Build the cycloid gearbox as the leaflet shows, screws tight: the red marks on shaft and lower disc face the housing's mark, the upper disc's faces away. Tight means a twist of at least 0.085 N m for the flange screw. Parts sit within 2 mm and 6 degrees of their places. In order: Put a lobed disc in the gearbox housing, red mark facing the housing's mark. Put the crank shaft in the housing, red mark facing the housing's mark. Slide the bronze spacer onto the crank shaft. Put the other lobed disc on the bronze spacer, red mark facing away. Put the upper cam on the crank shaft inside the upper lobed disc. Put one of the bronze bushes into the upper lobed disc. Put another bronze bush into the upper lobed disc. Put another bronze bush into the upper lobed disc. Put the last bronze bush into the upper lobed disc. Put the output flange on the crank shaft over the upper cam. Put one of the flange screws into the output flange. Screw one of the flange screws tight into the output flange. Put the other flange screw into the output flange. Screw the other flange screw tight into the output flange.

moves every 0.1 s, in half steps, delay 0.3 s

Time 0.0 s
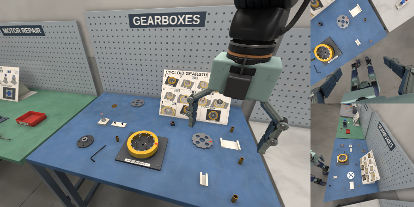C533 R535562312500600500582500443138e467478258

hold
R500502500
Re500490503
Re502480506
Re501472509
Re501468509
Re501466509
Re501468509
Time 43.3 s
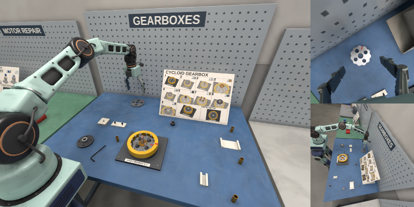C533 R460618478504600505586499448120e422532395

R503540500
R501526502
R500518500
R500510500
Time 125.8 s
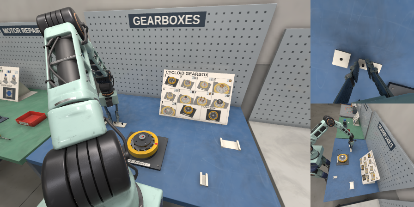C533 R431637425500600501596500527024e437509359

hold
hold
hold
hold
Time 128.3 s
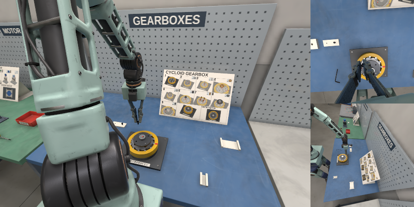C533 R476608388499600501599501489009e459475329

R517526486
R507528495
R500522500
R500514500
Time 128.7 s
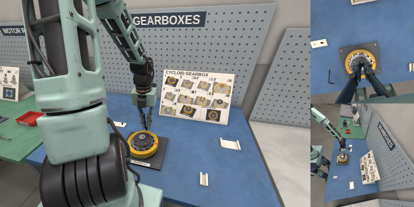C533 R485611380500600501598500481009e462474327

R500508500
R500506500e493504507
hold
hold
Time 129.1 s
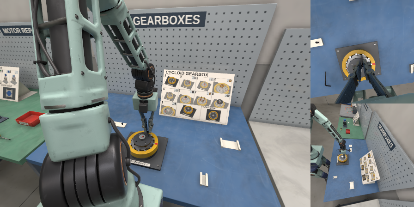C533 R486616379500600500598500481009e463476331

hold
R500500500
R500504500
R500508500
R500510500
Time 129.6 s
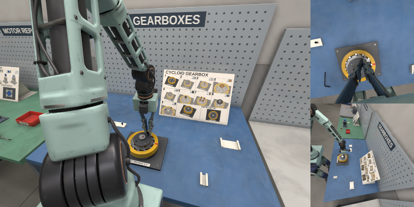C533 R486617379500600501598500481009e462476332

R500510500
R500510500
R500510500
R500510500
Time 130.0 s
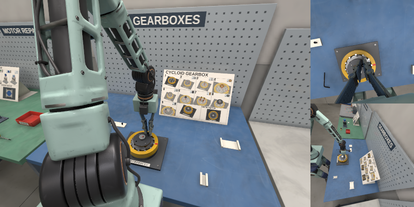C533 R486618379500600501598500481009e462477333

R500508500
R500504500
hold
hold
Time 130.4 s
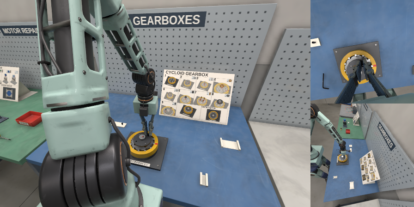C533 R486620379500600500598500481009e462478335

R503502500500548500500
R504502499500596500500
R506502498500616500500
R505502497500616500500
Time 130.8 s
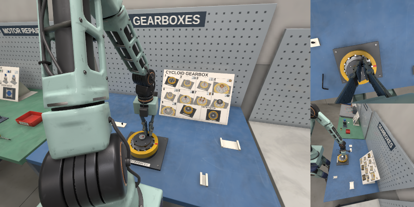C533 R486621379500600501597500477009e462478335

R504502495500616500500
R501502494499616498500e454516508
R501502494499616498500
R499502496499600498510
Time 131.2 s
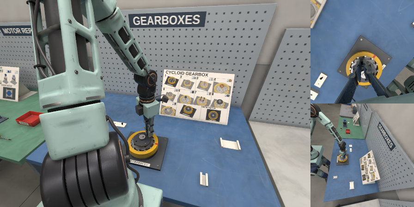C533 R487621378499600501547501412009e457480337

R500500500500518500505
R499500506500432500500e519492496
R502498506500392500500
R499498506500384500500
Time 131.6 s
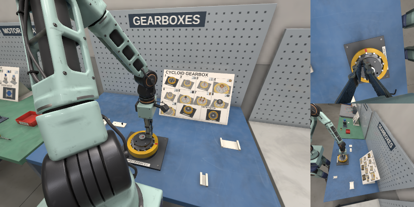C533 R487621377499600500475500403011e448483338

R497500507500384500500
R495500506500386500500
R493500505500386500500
R495498503500400500486e523492494
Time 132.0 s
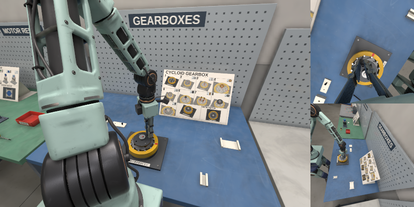C533 R487621378500600500552500414014e455480337

R500500500500482500500
R503500498500568500500
R505500497500610500500
R505500494500614500500
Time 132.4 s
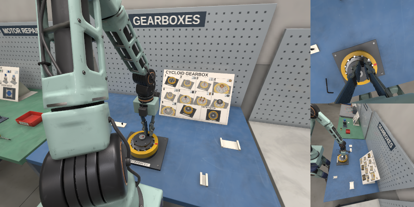C533 R486621379500600500596500471014e461479336

R503500493500616500500
R501500494499616498500e453514506
R500500493499614498500
R498500494500602500510
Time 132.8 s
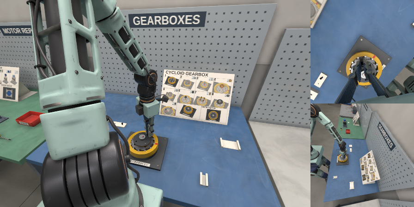C533 R487621378499600500556501417009e457480337

R497500500500518500505
R499500506499432498500
R500502507499390498500e532490497
R500500507500384500500
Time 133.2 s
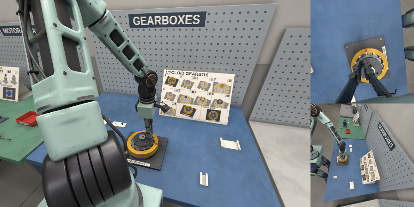C533 R487621377499600501476500403009e448483338

R497500507501384502500
R495498506501382502500
R493500505500382500500e528492495
R495500503500400500486
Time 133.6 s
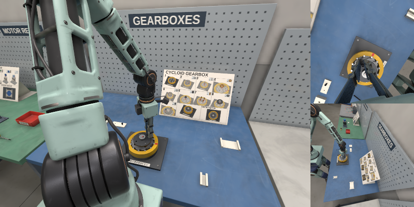C533 R487621378500600500550500414014e454481337

R498500501500482500500
R504500499500568500500
R504500495500608500500
R504500495500616500500
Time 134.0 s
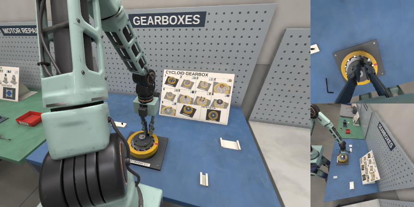C533 R486621379500600500596500471012e461479336

R503500493500616500500
R500500493500616500500e454514508
R498500494500616500500
R498500494500602500510
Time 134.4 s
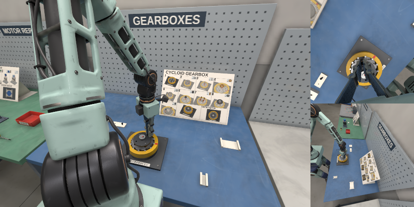C533 R487621378500600501547501412008e456480337

R497500500500520500506
R499500506497432500500
R500500507499390498500
R497500507500384500500
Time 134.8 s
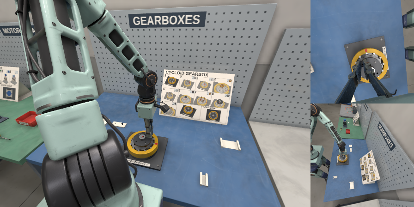C533 R487621377500600501475501403014e448482338

R496500505500386500500
R497500507500384500500e533492494
R495500506498384501500
R493498505500392500500
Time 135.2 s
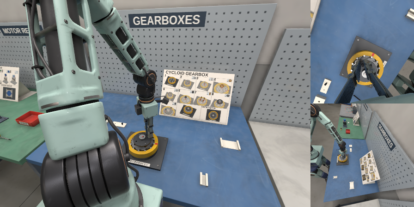C533 R487621378500600500542500409014e454480337

R497498502501432502500
R499500498
R500500500500498500500
hold
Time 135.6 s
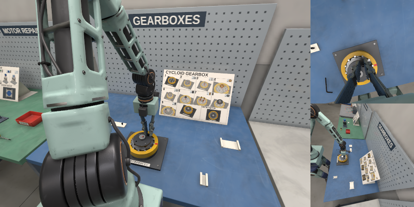C533 R486621379500600501597500477014e462479335

R499500498500500500500
hold
hold
R503500500500548500486
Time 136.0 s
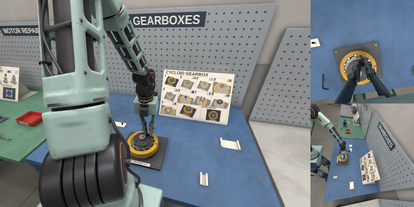C533 R486621379500600501598500481014e463478335

R506500498500598500500
R507500495500614500500e461510508
R504500495500616500500
R504502495500616500500
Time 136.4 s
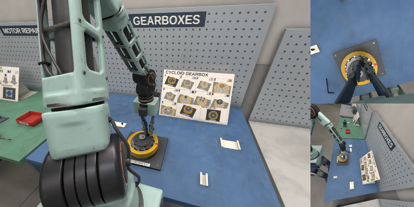C533 R486621379500600501591500458010e462478335

R501502494500616500500
R500502493499616498500
R498500494499600498510
R498500501500518500506
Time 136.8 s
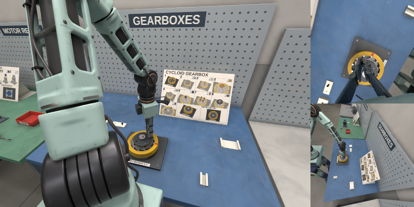C533 R487621378499600501536501407008e454480337

R499502506500432500500e520496501
R502502506500392500500
R499500506500382500500
R497500507500384500500
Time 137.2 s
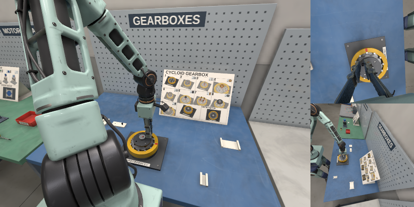C533 R487621377500600501488501401014e449482337

R496500508500384500500
R493500505500384500500
R495498503500402500486
R500498500500482500500
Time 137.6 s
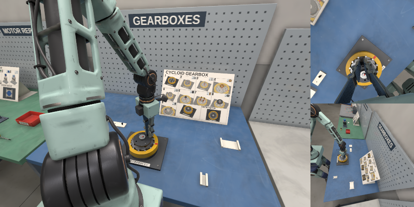C533 R487621379500600501569501427014e457480337

R503500498500568500500e473506504
R504500495500610500500
R504500495500618500500
R503500493500618500500
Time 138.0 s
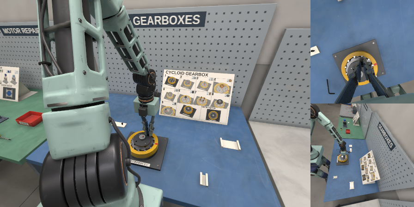C533 R486621379500600501591500458009e462479336

R500500493500616500500
R498500494498616501500
R497500495498602501510e454516508
R497500500499518498505
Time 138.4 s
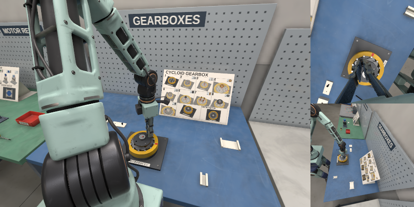C533 R488621378500600501527501404009e454480337

R499500506499432498500
R502500506500392500500
R500500507501384502500
R496500508500384500500
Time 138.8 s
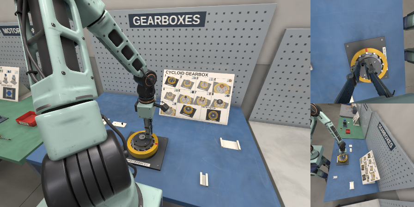C533 R487621377500600500489500401015e448483338

R495500506500384500500
R493500505500384500500e530492494
R495498503500402500486e523494494
R498500501500480500500
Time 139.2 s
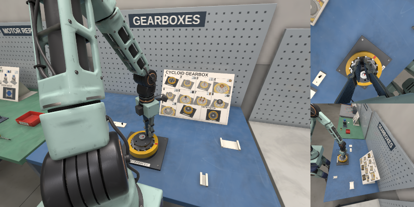C533 R487621379500600500569500427014e457480337

R503500498500568500500
R505500494500610500500
R505500494500618500500
R503500493500618500500e457512508
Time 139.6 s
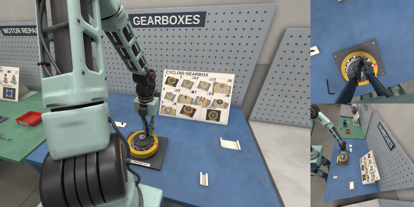C533 R486621379500600501591500458009e461479336

R500500493500616500500
R500500493499616498500
R498500494498600501510
R497500500500518500506
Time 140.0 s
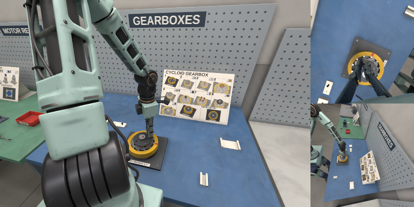C533 R487621378500600501526501403008e454480337

R499502506499430498500
R500502507499390498500
R500500507500384500500e535490495
R497498507500384500500
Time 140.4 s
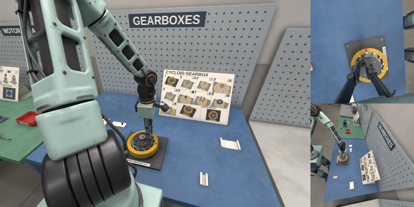C533 R487621377500600501489501401015e448482338

R495498506500384500500
R493500505500386500500
R495500503500392500500
R497500502500432500500
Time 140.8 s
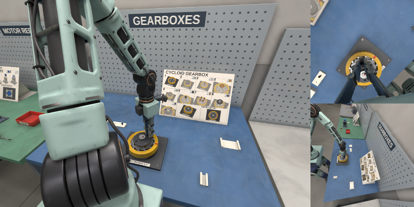C533 R487621379500600501568500427014e456480337

hold
hold
hold
R503500498498548501486
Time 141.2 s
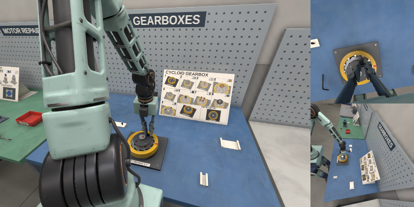C533 R486621379501600501598500482014e462478335

R505500497498598501500e469508508
R505500497500616500500
R504502495500616500500
R503500493500618500500
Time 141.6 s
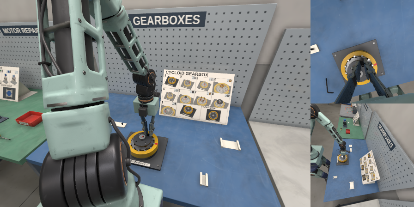C533 R486621379500600500591500459012e462479336

R503502493500616500500
R500502493499616498500e451516507
R498500494499600498510
R497500500499518498506
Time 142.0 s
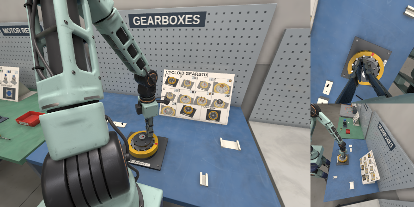C533 R487621378499600501526501403008e454481337

R501502504500432500500
R503502508500392500500
R500500507500384500500e534488496
R495500506500384500500
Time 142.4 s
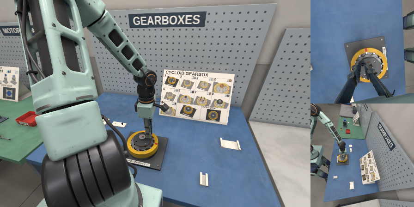C533 R487621377500600500489500401014e448483338

R495500506500384500500
R496500505500386500500
R495498503500400500486
R498498501500480500500
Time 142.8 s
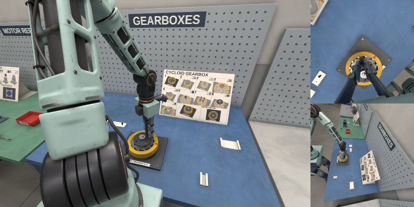C533 R487621378500600500560500420014e456480337

R503500498500568500500
R504500495500610500500e465510505
R505500494500618500500
R503500493500616500500
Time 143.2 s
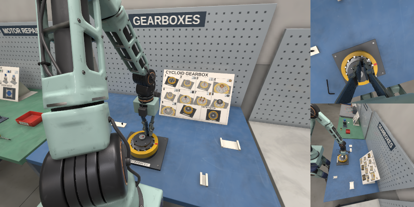C533 R486621379500600500591500458009e461479336

R500500493500614500500
R500500493500614500500e453516506
R498500494500600500510
R497500500499520498505
